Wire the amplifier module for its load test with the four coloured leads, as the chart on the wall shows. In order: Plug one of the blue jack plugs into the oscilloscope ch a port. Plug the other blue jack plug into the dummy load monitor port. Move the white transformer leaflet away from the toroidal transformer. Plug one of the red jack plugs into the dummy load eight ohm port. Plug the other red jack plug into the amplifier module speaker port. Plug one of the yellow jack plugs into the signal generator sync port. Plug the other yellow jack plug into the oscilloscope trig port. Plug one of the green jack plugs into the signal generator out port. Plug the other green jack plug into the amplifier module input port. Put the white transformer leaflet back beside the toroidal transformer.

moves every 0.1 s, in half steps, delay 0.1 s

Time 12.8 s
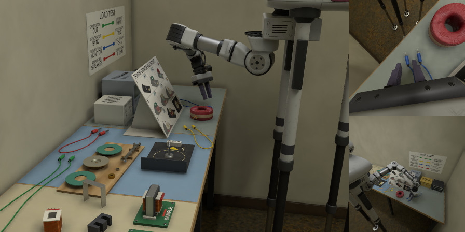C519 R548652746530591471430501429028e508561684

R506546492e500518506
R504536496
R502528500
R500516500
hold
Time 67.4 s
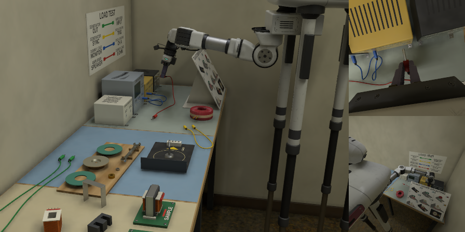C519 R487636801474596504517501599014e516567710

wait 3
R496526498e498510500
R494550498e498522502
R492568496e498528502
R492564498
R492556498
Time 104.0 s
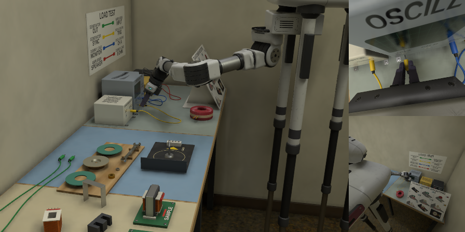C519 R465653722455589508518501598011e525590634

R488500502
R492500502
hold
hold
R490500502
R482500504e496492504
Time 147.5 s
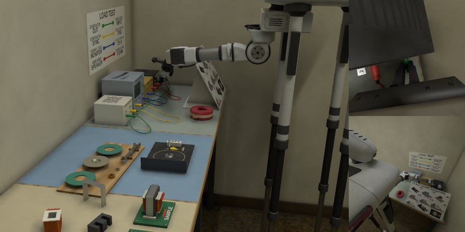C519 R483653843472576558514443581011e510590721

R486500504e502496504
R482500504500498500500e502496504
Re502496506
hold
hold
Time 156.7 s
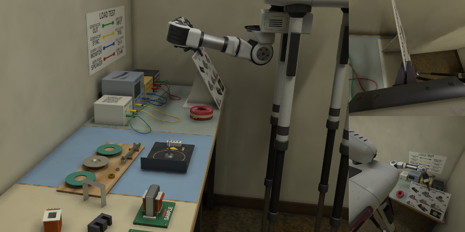C519 R539604798551575542585450485003e508560683

hold
R498480498
R496458494
R492438490e508470492
R488434486500500500500
R481436474
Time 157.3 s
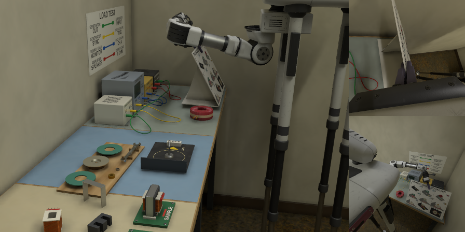C519 R539598797551576541586450485003e509557682

R473444461
R467450455
R467458457e501522468
R479474472
hold
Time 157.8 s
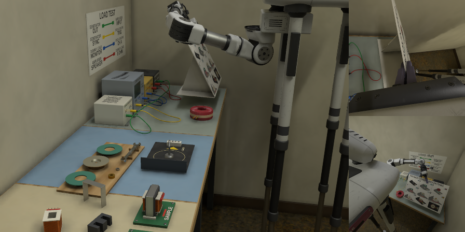C519 R532584788550576541586451485003e510555675

hold
R502498500
hold
R500498500500500498500
hold
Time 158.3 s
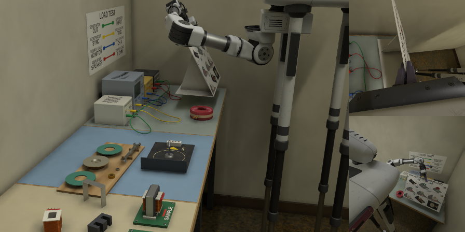C519 R531583786551576542586451485003e510557674

R492500482
R479500452
R464498419e517514430
R456498399e524516420
R454498391e530518415
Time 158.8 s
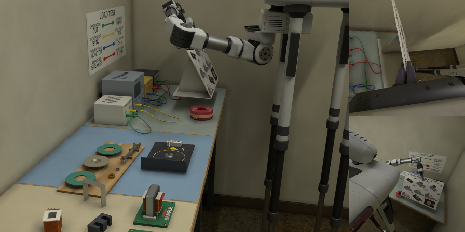C519 R526583776551575542586450485003e512559667

R452498391e532522419
R452500391e533524425
R450500391e535522431
R448500391e535518439
R446500393e533518447
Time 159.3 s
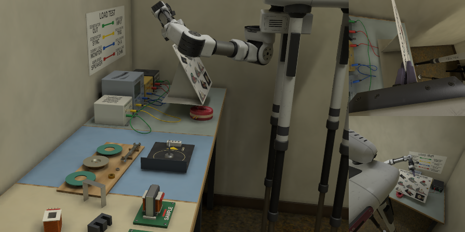C519 R514583748551575542586450485003e520564647

R446502393e533518451
R442504395e531520457
R440506397e527516465
R438506399e521512474
R436508399e516508480
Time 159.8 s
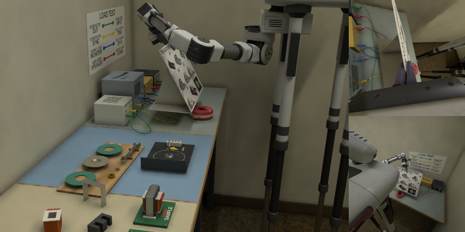C519 R501584722551575542586451485003e528568635

R436508399e514508484
R438512405e510492490
R442520413e508482494
R453532435e506490496
R471546465
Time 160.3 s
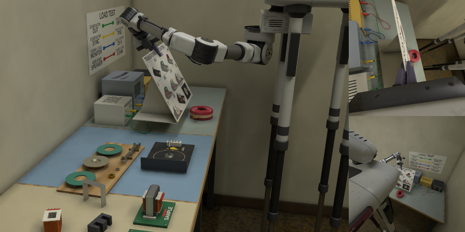C519 R486588698551575542585450484003e531568631

R486552492
R496542502e500512498
R500532502e504498496
R502528500e508490494
R500530500498500498500e504496498
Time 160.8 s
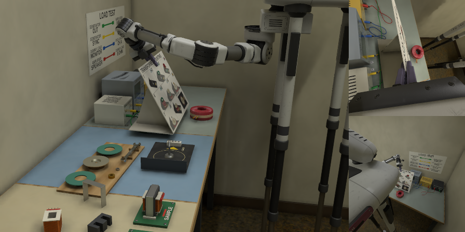C519 R483598696551575542586451485003e532570631

R498528500
R498522500
hold
hold
R500502500
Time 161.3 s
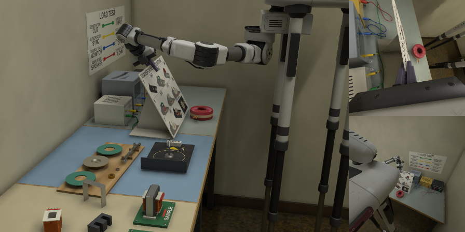C519 R483603696551575542585450485003e532571630

R500502500498500500500
hold
hold
R500502500500500500537
hold
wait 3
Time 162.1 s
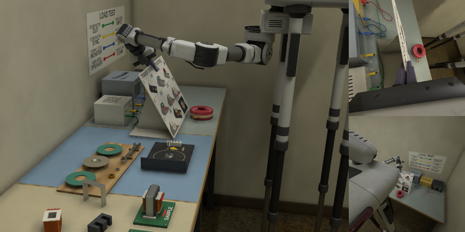C519 R483603696551575542585450485010e532571630

hold
hold
hold
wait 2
R488478502
R476456506
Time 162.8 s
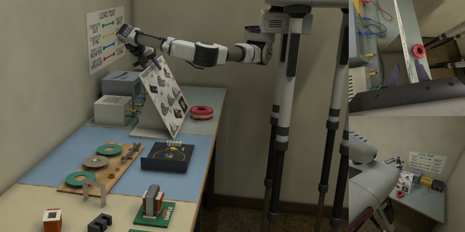C519 R483604696551575542585450485040e532571630

R468440507e475464532
R470440507500500502505e483460528
R486432508500500512500
R504428508502500520512
R526428507501502528500
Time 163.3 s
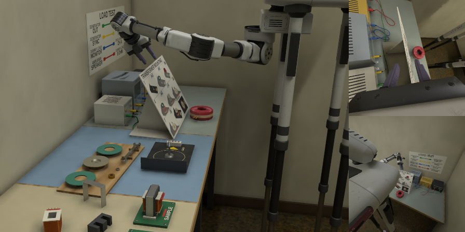C519 R477590697549576542587452485045e528564636

R536432509503502532505e549462463
R542438509503500534500e555462459
R538442507503500532503e551468465
R530454505504500524500e539478475
R520468504502502516500
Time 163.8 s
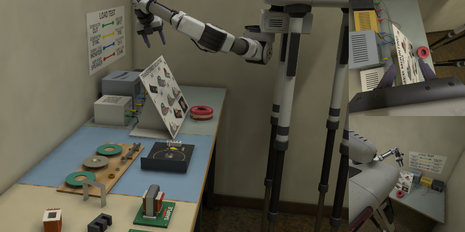C519 R485573699527586543596478484060e539554628

R510484502502500508500
R504494502
hold
hold
hold
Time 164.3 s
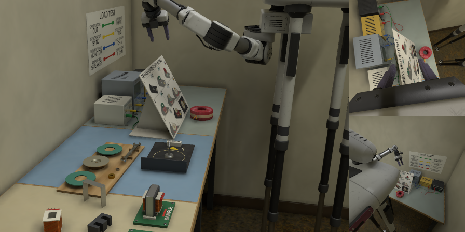C519 R488569700520587544598485483060e543553625

R524500480500500506507
R549500461502500512516e559512455
R567500445504500516500e583518442
R569500445504502516512e585524446
R557500455502500512500e571522459
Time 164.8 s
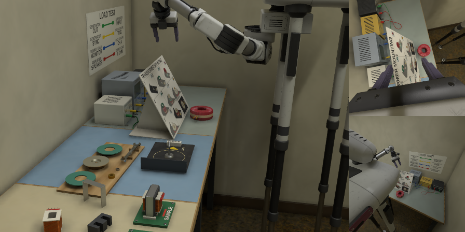C519 R498569692513588545598494483080e553555618

R543500467502500508500e553516473
R522500482
hold
hold
hold
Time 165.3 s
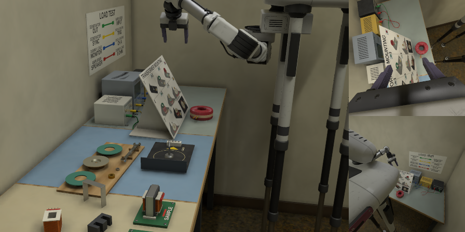C519 R505569687509588547599499483080e564558612

hold
hold
hold
hold
hold
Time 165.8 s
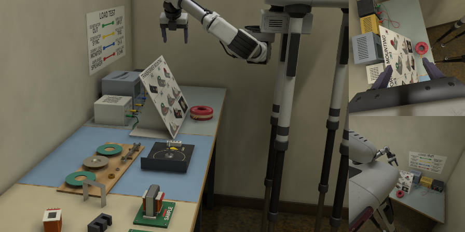C519 R505569687509588546599499483080e564558612

hold
hold
hold
hold
hold
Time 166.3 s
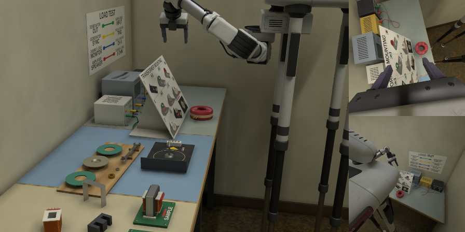C519 R505569687509588546599499483080e564558612

done
